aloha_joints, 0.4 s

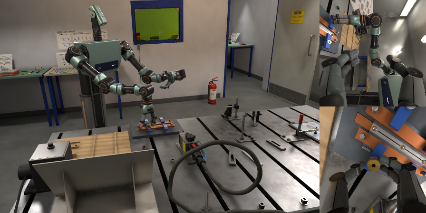R joints 46 -12 48 -8 -95 -74, 634 -125 71, 0 0 -100, 15 99 0, 32, tips 0 -25 145, 12 25 146, -12 24 146. L joints 30 19 74 107 -99 100, 546 145 295, -6 -100 -4, -7 -3 100, 64, tips 0 41 146, 12 -40 147, -12 -40 147. Torso joints 774. Base. Camera 1572 -1182 707, -58 74 -34, 79 61 -4
[0.520, 0.326, 1.294, 1.862, -1.729, 1.751, 0.51, 0.000, 0.041, 0.146, 0.012, -0.040, 0.147, -0.012, -0.040, 0.147, 0.808, -0.204, 0.844, -0.142, -1.660, -1.285, 0.26, 0.000, -0.025, 0.145, 0.012, 0.025, 0.146, -0.012, 0.024, 0.146, 0.774, 0.000, 0.000, 0.000]

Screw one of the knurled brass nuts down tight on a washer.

[0.520, 0.326, 1.294, 1.862, -1.729, 1.751, 0.51, 0.000, 0.041, 0.145, 0.012, -0.040, 0.147, -0.012, -0.040, 0.147, 0.815, -0.204, 0.834, -0.142, -1.655, -2.214, 0.25, 0.000, -0.025, 0.145, 0.012, 0.025, 0.146, -0.012, 0.024, 0.146, 0.774, 0.000, 0.000, 0.000]
